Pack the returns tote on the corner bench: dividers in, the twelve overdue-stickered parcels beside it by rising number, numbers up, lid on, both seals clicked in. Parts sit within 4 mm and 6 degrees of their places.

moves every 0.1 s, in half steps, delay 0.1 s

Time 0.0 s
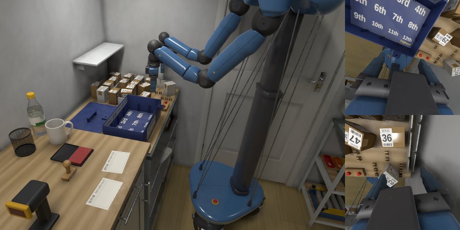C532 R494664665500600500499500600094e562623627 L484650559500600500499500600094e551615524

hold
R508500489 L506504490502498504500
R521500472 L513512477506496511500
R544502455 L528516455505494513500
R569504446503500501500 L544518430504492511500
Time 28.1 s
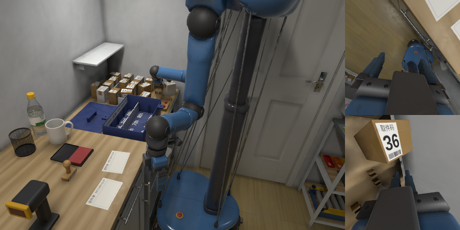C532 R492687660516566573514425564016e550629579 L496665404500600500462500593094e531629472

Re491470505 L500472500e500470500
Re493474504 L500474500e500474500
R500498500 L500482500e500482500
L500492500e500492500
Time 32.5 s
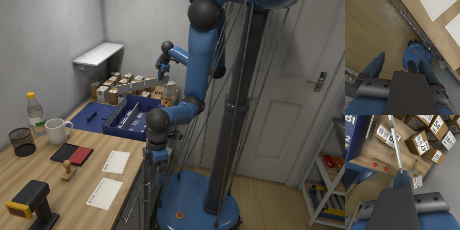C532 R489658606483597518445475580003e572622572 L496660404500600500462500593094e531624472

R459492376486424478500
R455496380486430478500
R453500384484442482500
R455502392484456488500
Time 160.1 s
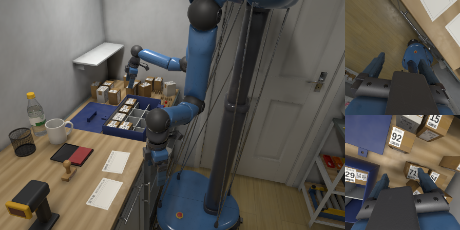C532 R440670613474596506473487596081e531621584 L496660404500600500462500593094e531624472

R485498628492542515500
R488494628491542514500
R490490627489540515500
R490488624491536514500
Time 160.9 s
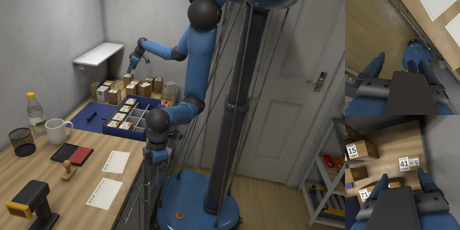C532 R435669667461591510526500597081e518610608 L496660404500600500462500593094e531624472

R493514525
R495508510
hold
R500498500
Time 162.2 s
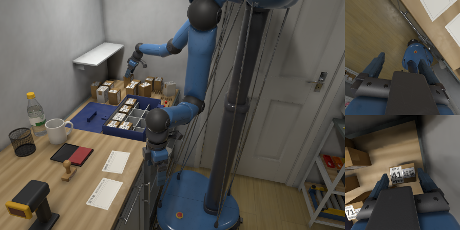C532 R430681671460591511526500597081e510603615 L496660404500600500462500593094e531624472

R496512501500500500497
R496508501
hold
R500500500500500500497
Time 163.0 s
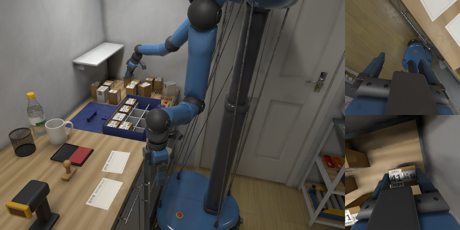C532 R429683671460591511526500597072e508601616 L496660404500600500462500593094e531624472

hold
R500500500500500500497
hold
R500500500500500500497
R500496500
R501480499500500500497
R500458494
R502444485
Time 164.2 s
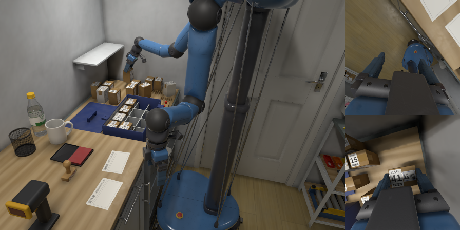C532 R430664663460591511527500596071e516610607 L496660404500600500462500593094e531624472

R510442427
R515452409
R522462395499498499500
R525476384499496499500
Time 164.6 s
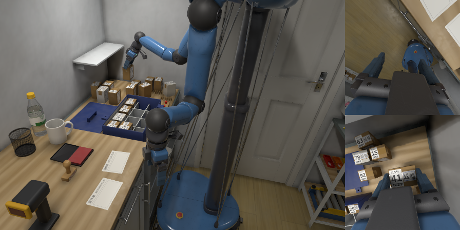C532 R432655647460591512527499596071e521615599 L496660404500600500462500593094e531624472

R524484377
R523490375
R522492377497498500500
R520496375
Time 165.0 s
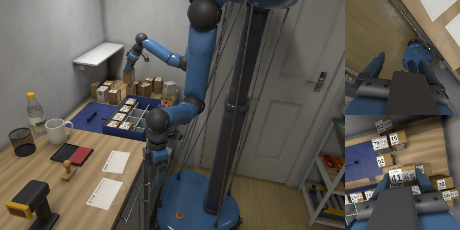C532 R438651621460591511525499597071e531620587 L496660404500600500462500593094e531624472

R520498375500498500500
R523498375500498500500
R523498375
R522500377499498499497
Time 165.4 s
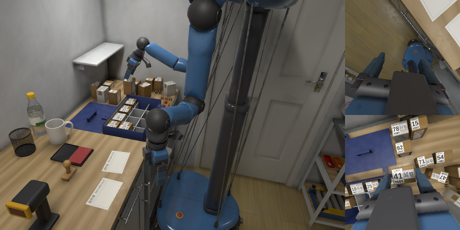C532 R443650593460591511525500597068e540623579 L496660404500600500462500593094e531624472

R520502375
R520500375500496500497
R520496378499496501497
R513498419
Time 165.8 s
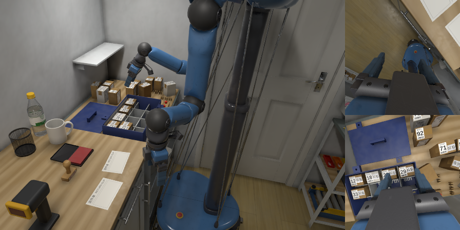C532 R447650566460591510523499597062e545623575 L496660404500600500462500593094e531624472

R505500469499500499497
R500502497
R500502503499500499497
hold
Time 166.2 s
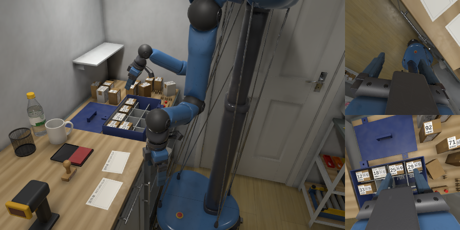C532 R449649559460591510523500597056e544623574 L496660404500600500462500593094e531624472

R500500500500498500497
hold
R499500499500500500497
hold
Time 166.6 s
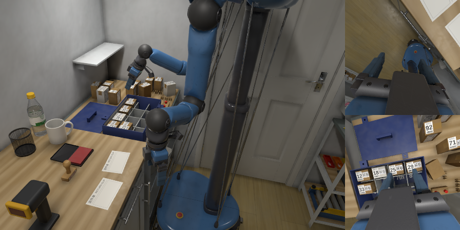C532 R449650559460591509522500597050e544623574 L496660404500600500462500593094e531624472

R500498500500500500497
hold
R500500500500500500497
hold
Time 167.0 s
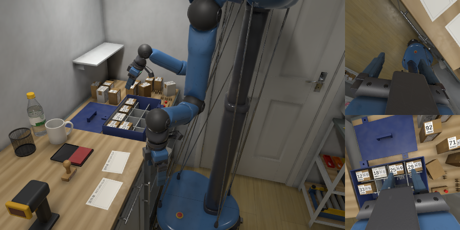C532 R449650559460591509522500597044e544623574 L496660404500600500462500593094e531624472

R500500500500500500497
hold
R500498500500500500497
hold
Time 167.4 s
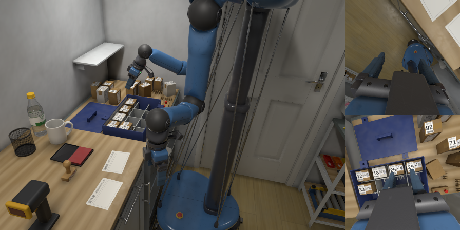C532 R449650559461591509522500597038e544623574 L496660404500600500462500593094e531624472

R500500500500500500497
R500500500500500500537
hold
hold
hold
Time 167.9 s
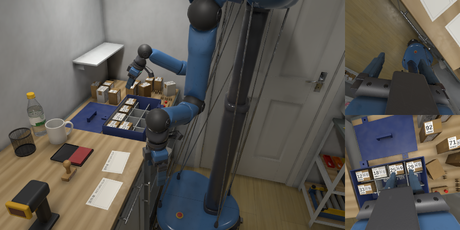C532 R448650559461591509522500597035e544623574 L496660404500600500462500593094e531624472

hold
hold
hold
hold
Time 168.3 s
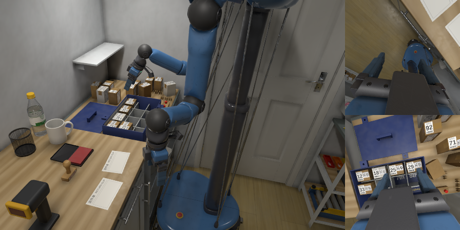C532 R448649559461591509522500597075e544623574 L496660404500600500462500593094e531624472

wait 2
R512508516500496500504
R526518536500492500500
R543528558500486500500
R555536574500480500500
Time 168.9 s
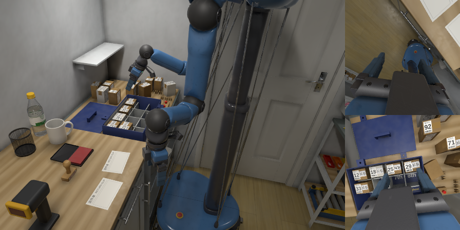C532 R451652563460591508520500598075e548624575 L496660404500600500462500593094e531624472

R563544583499476501500
R566548586499474501500
R566552583501474501500
R562558579501476501500
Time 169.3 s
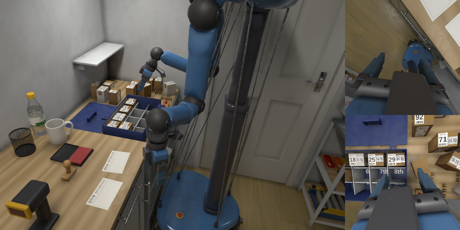C532 R464661581459591500502501600079e566623576 L496660404500600500462500593094e531624472

R557568570501482501500
R549574561501488501500
R533568546501492501500
R518558529
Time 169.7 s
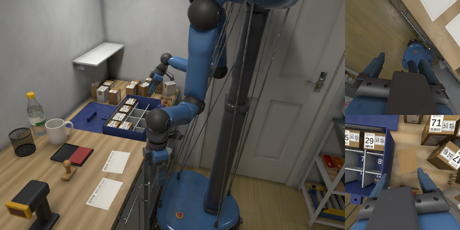C532 R477675596458591494488501599079e575621568 L496660404500600500462500593094e531624472

R506542516501498499500
R501528507
R500514503
hold
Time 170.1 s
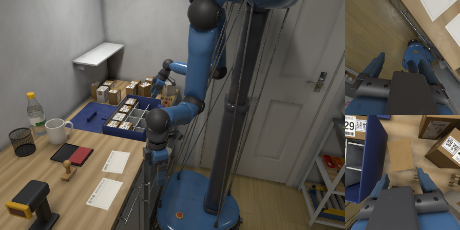C532 R479685600458591493485500599079e573621566 L496660404500600500462500593094e531624472

hold
hold
hold
R492512499501502501500
R484526500
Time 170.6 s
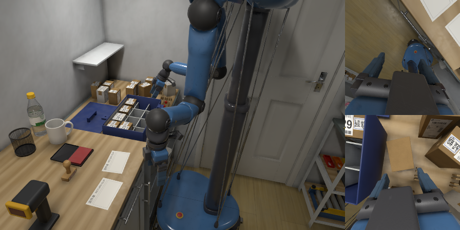C532 R479686601458591494486500599079e573621566 L496660404500600500462500593094e531624472

R483532499500502500500
R483532499
R486528499
R492522499
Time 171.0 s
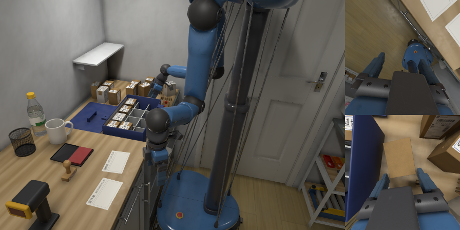C532 R475693600458591495487500599079e570622569 L496660404500600500462500593094e531624472

R493516498
R494512500500500500497
R496508501
R497504500
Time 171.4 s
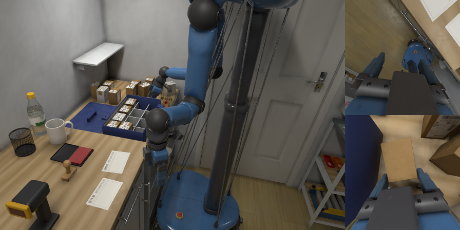C532 R473697600458591495487500599079e568622570 L496660404500600500462500593094e531624472

hold
R500500500500500500497
hold
R500500500500500500497
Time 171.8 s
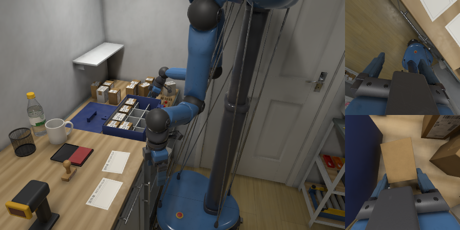C532 R473697600458591495487500599072e568622570 L496660404500600500462500593094e531624472

hold
R500500500500500500497
hold
R500500500500500500497
hold
R500496500500500500497
R500478500497502500500
R499458499493510501500
R495440497480528504500
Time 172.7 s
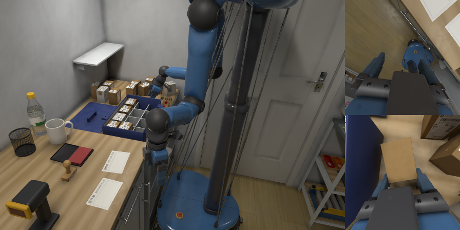C532 R473694600458590494489501599071e568622570 L496660404500600500462500593094e531624472

R493430495466546506497
R492434497454556506500
R489444497449560505500
R488452495447560504500
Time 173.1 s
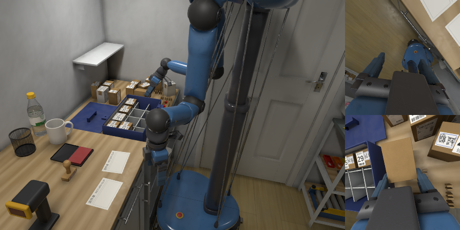C532 R472680599451586486523529593071e569622568 L496660404500600500462500593094e531624472

R489456494446556502500
R489462494443554499500
R489470494444554497500
R489476494442552495500
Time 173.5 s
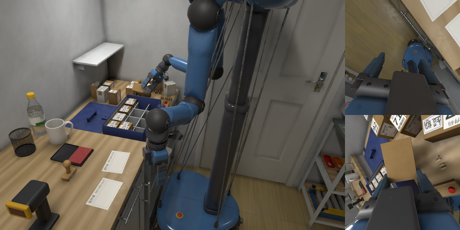C532 R469671598442577474557561556071e568622567 L496660404500600500462500593094e531624472

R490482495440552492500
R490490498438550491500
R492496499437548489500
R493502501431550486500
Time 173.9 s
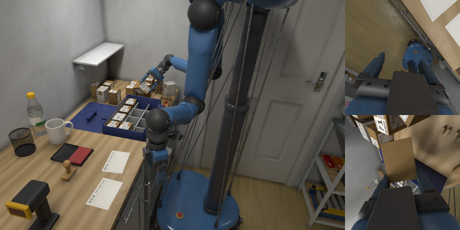C532 R467668597435567465572569499071e566622566 L496660404500600500462500593094e531624472

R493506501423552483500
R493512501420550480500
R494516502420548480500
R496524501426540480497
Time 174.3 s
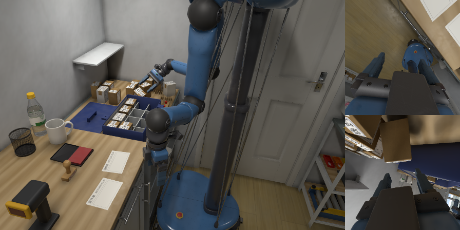C532 R465670597428553456568540438068e563623568 L496660404500600500462500593094e531624472

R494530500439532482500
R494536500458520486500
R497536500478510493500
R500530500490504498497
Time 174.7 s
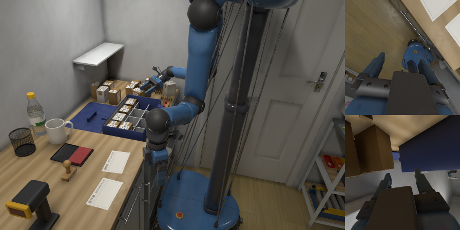C532 R464678597424542451554501416065e559623571 L496660404500600500462500593094e531624472

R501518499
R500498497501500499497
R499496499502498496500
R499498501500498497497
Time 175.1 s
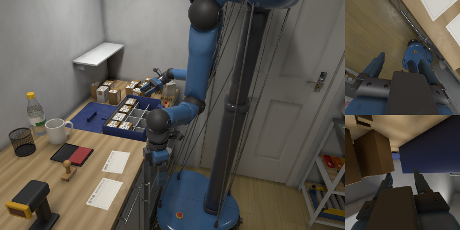C532 R464678597423541452553501415059e559623571 L496660404500600500462500593094e531624472

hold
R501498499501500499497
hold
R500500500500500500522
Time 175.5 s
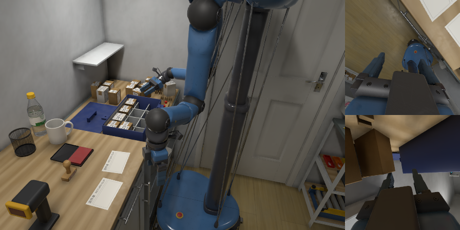C532 R464678597423542451554501416053e559623571 L496660404500600500462500593094e531624472

hold
hold
R500500500
hold
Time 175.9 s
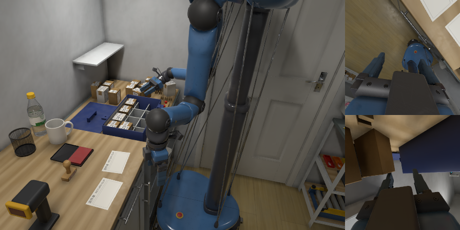C532 R464678598423542451554501416062e559623571 L496660404500600500462500593094e531624472

hold
hold
hold
R499482501506498500487
R497464503513494499500
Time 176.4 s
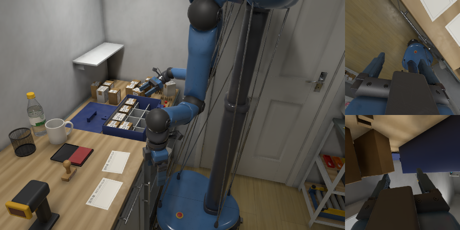C532 R464676598424543452554502416075e559623571 L496660404500600500462500593094e531624472

R494462505536482498500
R489470512560470498500
R488482516567462497500
R488492516567458494500
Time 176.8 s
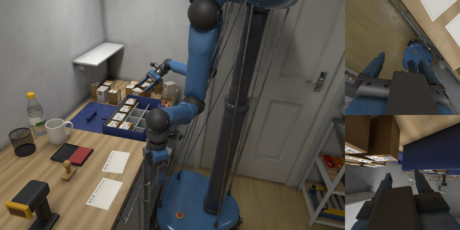C532 R462670599432558456567526431062e560623571 L496660404500600500462500593094e531624472

R488498519566452493500
R488498519563446490500
R490496519563438487500
R492496518563428481500
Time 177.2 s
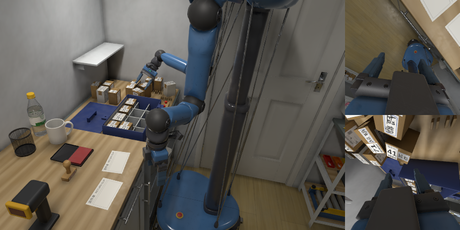C532 R460670603451582468587544480062e555624576 L496660404500600500462500593094e531624472

R493494519559422477500
R493494519554418473500
R493494519544420471500
R492494521534428469500
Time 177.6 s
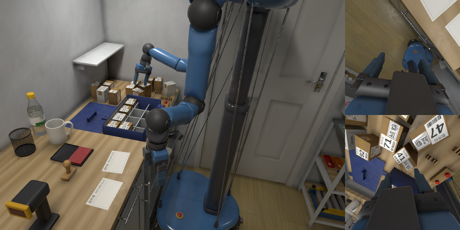C532 R458668607481597488584522549062e543623582 L496660404500600500462500593094e531624472

R492502518523446474500
R492510512514464482500
R494516508506482492500
R496516504
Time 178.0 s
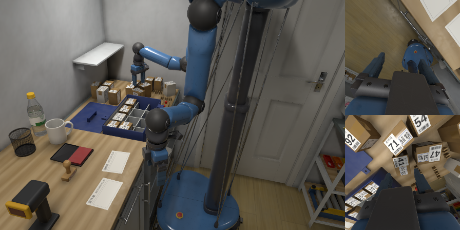C532 R456669611500600500562500578062e531621585 L496660404500600500462500593094e531624472

R499510501500500500500
hold
hold
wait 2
R500514500
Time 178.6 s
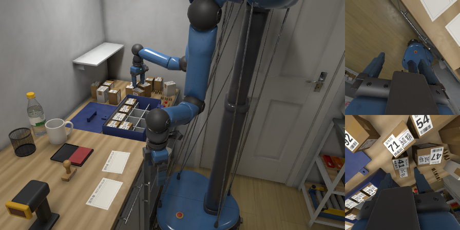C532 R456671611501600500561499579062e530620585 L496660404500600500462500593094e531624472

R500530500
R500536500
R500536500
R500530500
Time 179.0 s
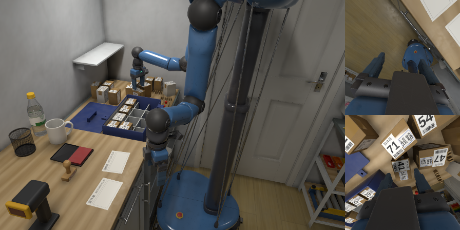C532 R455677611501600500561499579062e531620585 L496660404500600500462500593094e531624472

R500524500
R500518500
R500514500501500501497
R500508500
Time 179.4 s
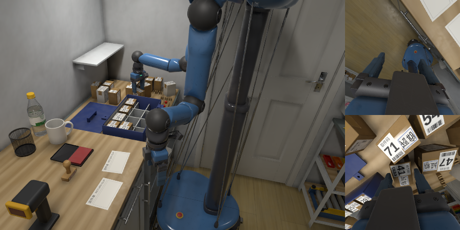C532 R455683611501600500562499579062e531620585 L496660404500600500462500593094e531624472

R500506500
R500502500500500500497
hold
R500498500500500500497
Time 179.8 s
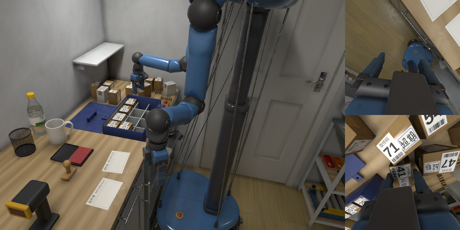C532 R455684611500600501561499579056e531620585 L496660404500600500462500593094e531624472

hold
R500500500500500500497
hold
R500500500500500500497
hold
R500500500500500500497
R500498500
R501486499
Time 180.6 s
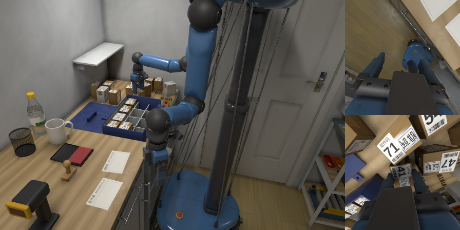C532 R455684611500600501561499579052e531620585 L496660404500600500462500593094e531624472

R500470500
R500462500
R500462500
R501462499
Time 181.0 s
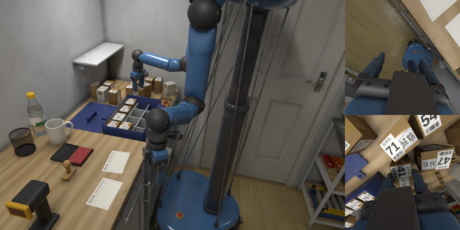C532 R455678611500600501561499579052e531620585 L496660404500600500462500593094e531624472

R500462500
R500462500
R500462500
R500464500
